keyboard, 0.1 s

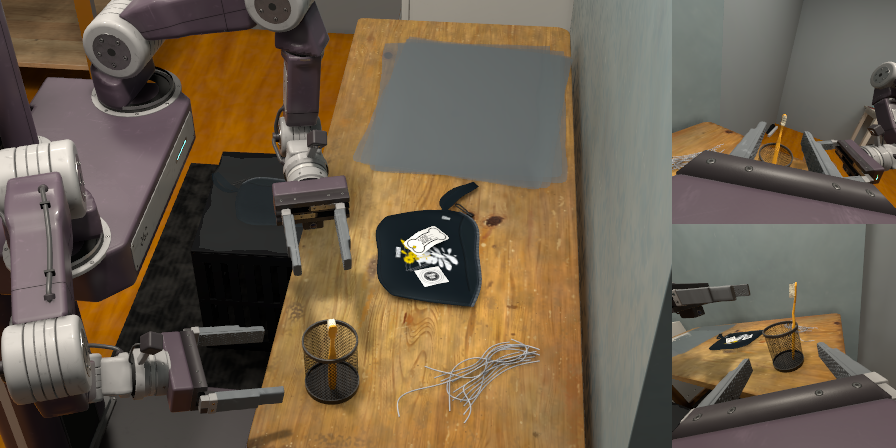R -140 1131 1004, 93 23 27, 28 0 -96, 110. L -55 1021 1099, 14 14 -98, -99 0 -14, 60. Camera 1210, -2 65 76, 100 3 0

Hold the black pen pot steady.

esc
